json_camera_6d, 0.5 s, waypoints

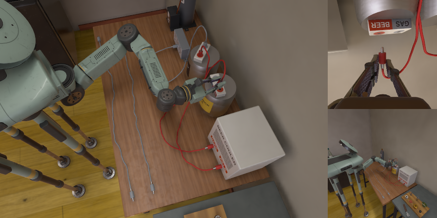R 224 -111 955, 88 -32 34, -42 -87 27, 18. Base. Camera 1100, -1 -43 -90
{"arm": {"position": [0.224, -0.111, 0.955], "rotation": [-0.211, 0.384, 0.899, -0.418, -0.867, 0.272], "gripper": 0.018}, "base": [0.000, 0.000, 0.000]}

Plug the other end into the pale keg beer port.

{"arm": {"position": [0.237, -0.108, 0.976], "rotation": [-0.101, 0.479, 0.872, -0.449, -0.804, 0.389], "gripper": 0.010}, "base": [0.000, 0.000, 0.000]}
